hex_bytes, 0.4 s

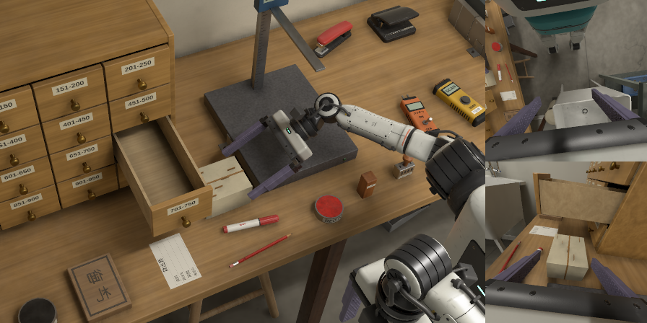R 79 1403 1037, -77 50 -39, -45 0 89, 128. L 250 1004 423, 0 100 0, 45 0 -89, 128. Camera 1477, 5 79 61, 100 -6 0

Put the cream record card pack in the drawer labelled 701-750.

80480281C800800800500800800800800800800000
